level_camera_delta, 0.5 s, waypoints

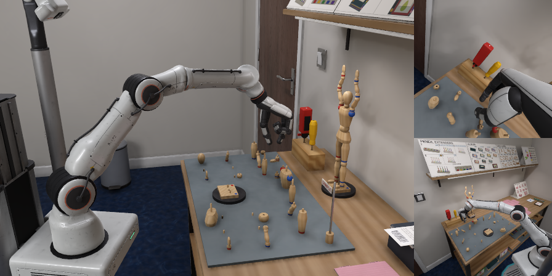R 253 561 1447, -1 100 -1, 97 2 24, 7, tips 21 46 176, 22 87 178, 9 62 106, -14 57 94, -30 56 85. Camera 697, -1 35 94, 100 3 0

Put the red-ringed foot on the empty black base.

R528546575501494498501t500500500i500501500m500500500r500500500l500500500
